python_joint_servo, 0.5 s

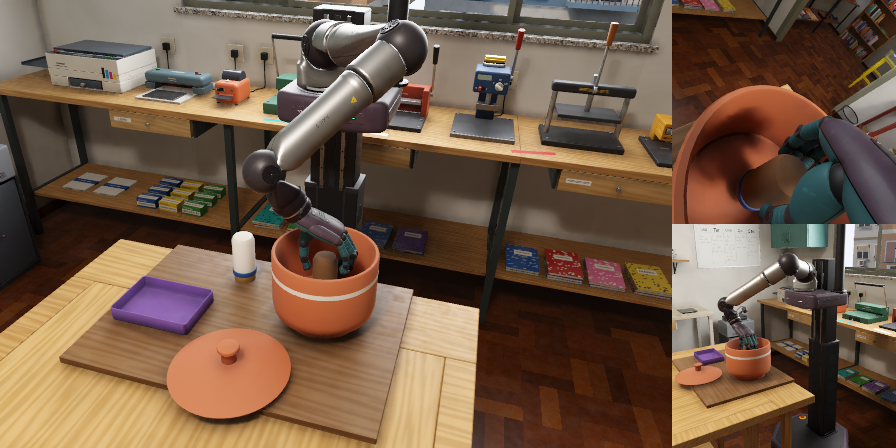R joints -40 81 -57 85 -87 -92 25, 504 135 145, -1 0 -100, -37 93 0, 54, tips 15 12 125, 21 81 126, 3 82 126, -12 81 121, -28 83 110. Torso joints 925. Base. Camera 1334 357 717, -85 -21 -49, -26 97 4
arm.servo_j([-0.694, 1.410, -0.994, 1.485, -1.518, -1.600, 0.436])
arm.gripper.move(0.054)
arm.move_thumb(0.015, 0.012, 0.125)
arm.move_index(0.021, 0.081, 0.126)
arm.move_middle(0.003, 0.082, 0.126)
arm.move_ring(-0.012, 0.081, 0.121)
arm.move_little(-0.028, 0.083, 0.110)
torso.move(0.925)
base.move(0.000, 0.000, 0.000)

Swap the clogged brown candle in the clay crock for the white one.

arm.servo_j([-0.878, 1.246, -0.872, 1.953, -0.887, -1.023, 1.014])
torso.move(0.926)
